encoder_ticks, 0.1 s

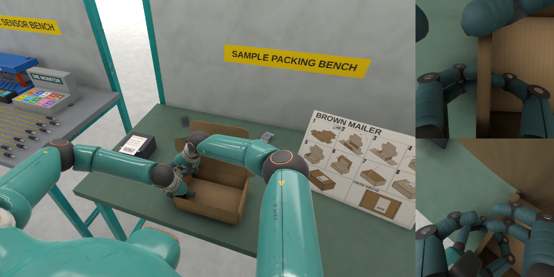R joints 99 21 -94 70 -80 43 -55, 523 135 80, 13 44 -89, 54 -78 -31, 16, tips 0 -19 130, 12 18 131, -12 10 123. L joints 71 46 -79 108 -137 74 -5, 481 109 10, 41 -1 -91, -2 -100 1, 6, tips 0 12 129, 12 -11 130, -12 -11 130. Torso joints 473. Base. Camera 14 -173 752, 71 26 -65, 34 -94 -1
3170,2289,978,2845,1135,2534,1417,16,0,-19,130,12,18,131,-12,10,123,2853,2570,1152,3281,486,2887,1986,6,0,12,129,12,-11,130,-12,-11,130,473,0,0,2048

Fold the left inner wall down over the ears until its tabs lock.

3154,2286,974,2844,1131,2520,1413,23,0,-20,129,12,18,131,-12,25,134,2856,2575,1155,3288,483,2888,1988,0,0,9,128,12,-8,129,-12,-9,129,472,0,0,2048
